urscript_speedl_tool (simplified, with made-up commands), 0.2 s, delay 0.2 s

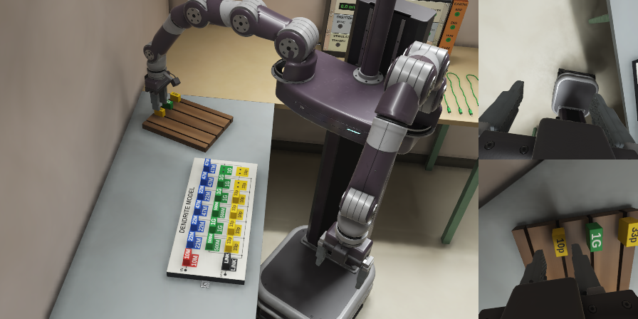R -243 1191 1598, 1 100 -1, 44 0 90, 38. L 279 1022 749, 0 100 0, -80 0 60, 94. Base. Camera 1270, 3 67 74, 100 -4 0

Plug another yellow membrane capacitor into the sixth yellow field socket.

right: speedl(in_tool([-0.002, 0.000, 0.001, -0.03, 0.04, 0.04]), a=5)
right: rq_move(152)
left: speedl(in_tool([0.000, 0.000, 0.000, 0.00, 0.00, 0.00]), a=5)
left: rq_move(0)
set_base([0.000, 0.000, 0.00])
